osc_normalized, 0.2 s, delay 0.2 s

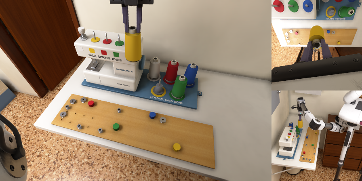R 688 55 360, -1 0 -100, 51 -86 -1, 24. Base. Camera 324 -201 588, 54 37 -76, 55 -83 -1

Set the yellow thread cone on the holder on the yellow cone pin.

[0.181, -0.136, -0.151, 0.000, 0.000, 0.000, 0.66, 0.000, 0.000, 0.000]
